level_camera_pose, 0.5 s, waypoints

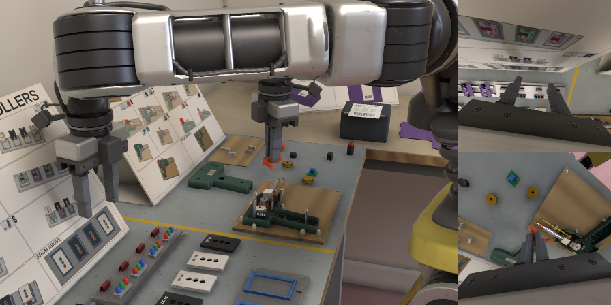R 88 418 1070, 0 100 0, 44 0 -90, 6. L -212 395 803, 0 100 0, 49 0 87, 52. Base. Camera 495, 0 36 93, 100 1 0
R522604518500600500544500410006 L447599451500600500549500587052 B500500500

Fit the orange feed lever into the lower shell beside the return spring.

R523605495500600500500500400000
